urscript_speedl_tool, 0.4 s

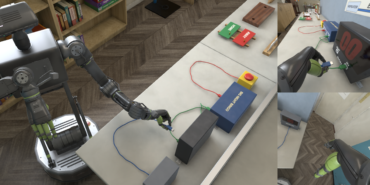R -354 890 522, 0 100 0, 45 0 -89, 96, tips 15 -12 123, 21 106 124, 4 106 125, -13 107 122, -28 104 102. L 163 1191 694, 50 77 -40, -62 0 -79, 5, tips 15 -32 124, 16 -60 125, 7 -45 62, -10 -42 56, -22 -41 51. Base. Camera 1279, 0 79 61, 100 0 0

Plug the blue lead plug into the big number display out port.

speedl(in_tool([0.002, 0.000, 0.000, 0.00, 0.00, 0.00]), a=5) # right
rq_move(0) # right
set_thumb([0.000, 0.000, 0.000]) # right
set_index([0.000, 0.000, 0.000]) # right
set_middle([0.000, 0.000, 0.000]) # right
set_ring([0.000, 0.000, 0.000]) # right
set_little([0.000, 0.000, 0.000]) # right
speedl(in_tool([0.021, -0.171, 0.093, -0.09, -0.01, 0.11]), a=5) # left
rq_move(255) # left
set_thumb([0.000, 0.000, 0.000]) # left
set_index([0.000, 0.000, 0.000]) # left
set_middle([0.000, 0.000, 0.000]) # left
set_ring([0.000, 0.000, 0.000]) # left
set_little([0.000, 0.000, 0.000]) # left
set_base([0.000, 0.000, 0.000])
